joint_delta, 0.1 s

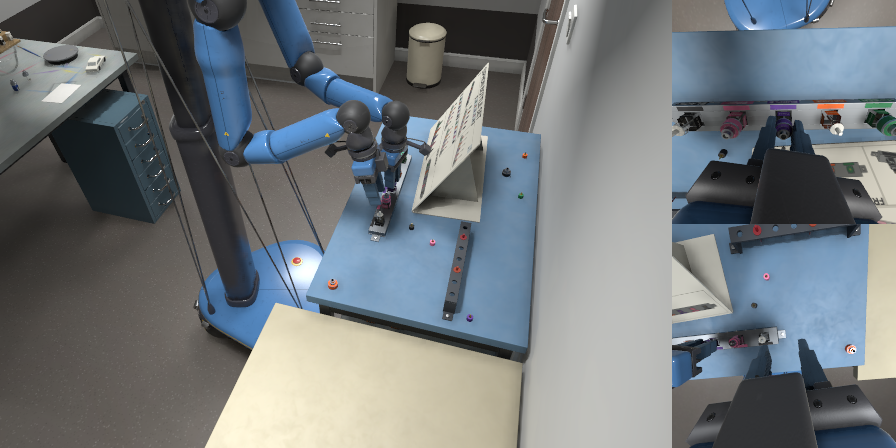R joints 11 -10 129 0 -105 0, 398 -280 228, 24 -5 -97, -20 -98 0, 40. L joints -39 20 72 0 -91 -168, 449 -82 104, 0 1 -100, 46 89 1, 24. Torso joints 823. Base. Camera 370 -1219 1067, -6 70 -71, 100 4 -4

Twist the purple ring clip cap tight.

L500500501498500500515 B500500500
